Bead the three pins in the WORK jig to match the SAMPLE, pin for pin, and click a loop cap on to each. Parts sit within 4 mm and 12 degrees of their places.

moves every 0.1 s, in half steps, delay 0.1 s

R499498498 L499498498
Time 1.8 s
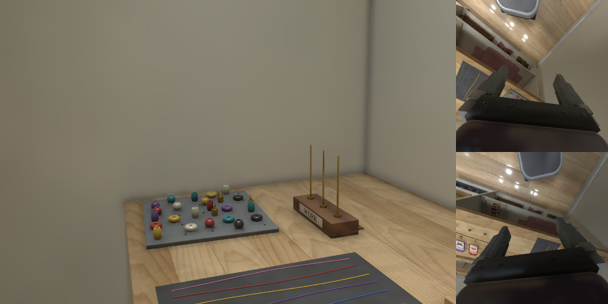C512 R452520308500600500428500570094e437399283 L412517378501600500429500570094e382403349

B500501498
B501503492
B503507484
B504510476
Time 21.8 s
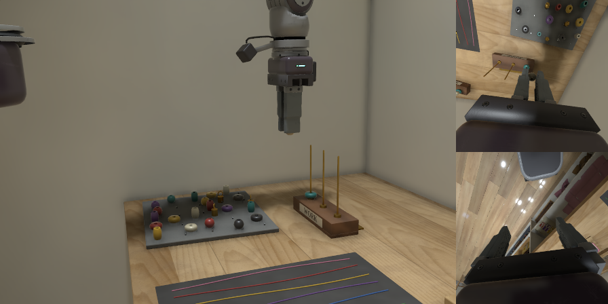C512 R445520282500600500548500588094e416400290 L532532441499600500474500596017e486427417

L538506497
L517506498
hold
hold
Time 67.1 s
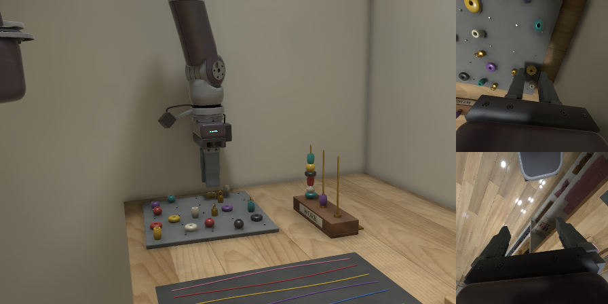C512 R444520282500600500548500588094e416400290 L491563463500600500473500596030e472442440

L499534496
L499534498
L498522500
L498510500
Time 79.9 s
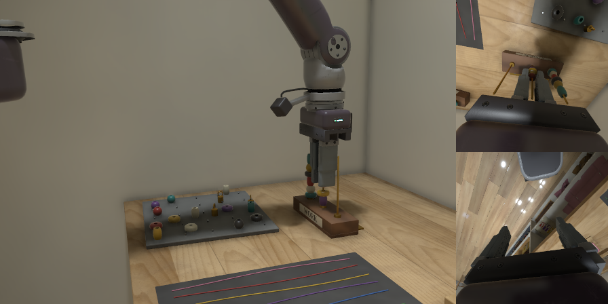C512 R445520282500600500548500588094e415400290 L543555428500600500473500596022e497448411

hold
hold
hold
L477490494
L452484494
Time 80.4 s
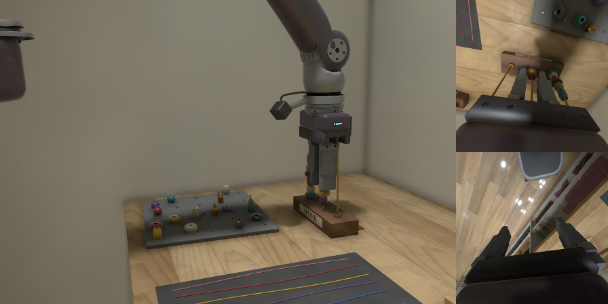C512 R444520282500600500548500588094e415400290 L543556428500600500473500596025e497449411

L427482511
L414488530500500500497
L418500556
L428510573
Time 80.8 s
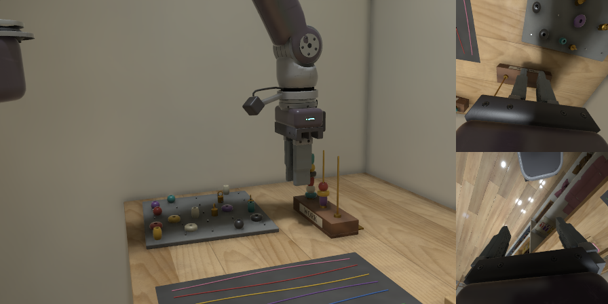C512 R444520282500600500548500588094e415400290 L530553430501600500473500596022e492439414

L432516582
L436514583
L434514582
L434514580
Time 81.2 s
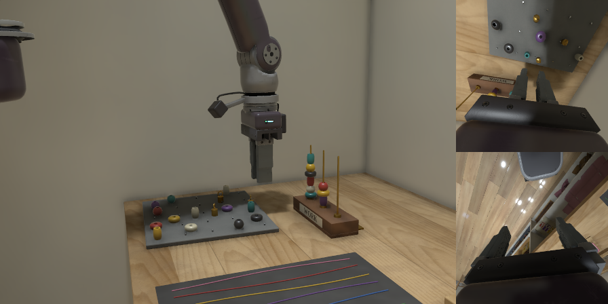C512 R445520282500600500548500588094e415400290 L515557447500600499473501596022e485440426

L440518574
L447520565
L461516550
L473512534
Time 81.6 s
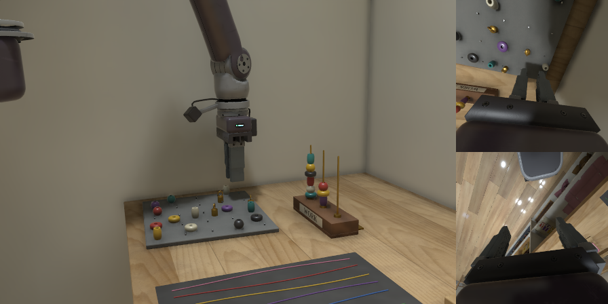C512 R444520282500600500548500588094e415400290 L503560462500600499473501596022e477444437

L485506517
L493502504
hold
hold
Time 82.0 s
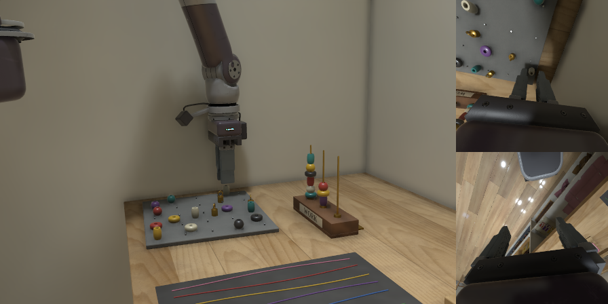C512 R444520282500600500548500588094e415400290 L499563467500600500473500596022e475446440

hold
L498514500
L498528500
L499526498
L499516498
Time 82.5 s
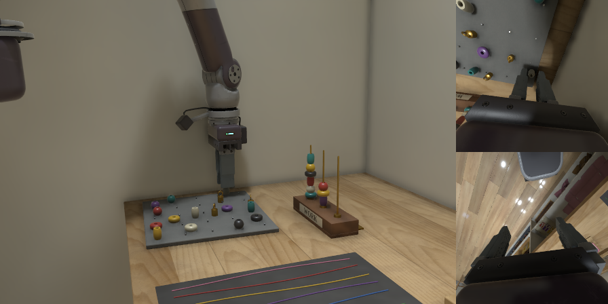C512 R444520282500600500548500588094e415400290 L499566467500600500473500596022e475449440

L498508500
hold
hold
L499496498500500498478
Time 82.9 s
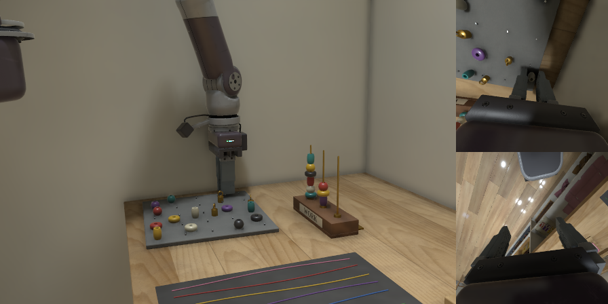C512 R444520282500600500548500588094e415400290 L499568467500600500473500596022e475451440

hold
L498498500500500500500
hold
hold
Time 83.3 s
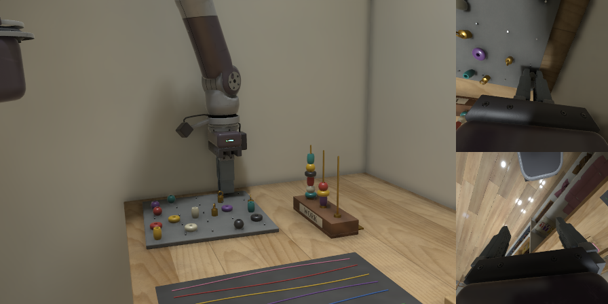C512 R444520282500600500548500588094e415400290 L499568467500600500473500596012e475451440

hold
L500480498
L503458495
L512436486
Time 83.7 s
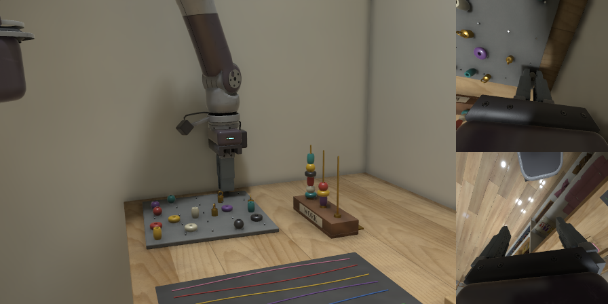C512 R444520282500600500548500588094e415400290 L500566467500600500473500596012e475450440

L523424475
L541424459
L557434444
L567442437
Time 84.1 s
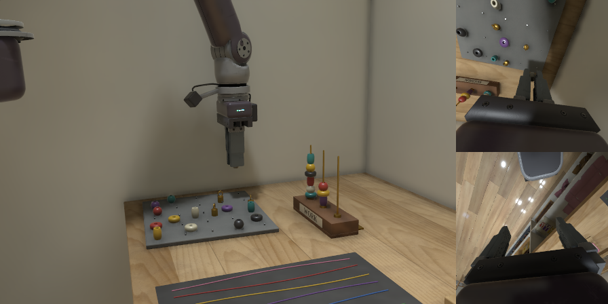C512 R444520282500600500548500588094e415400290 L506551460500600501473499596012e477437434

L572446436
L572446436
L570448435
L570450433
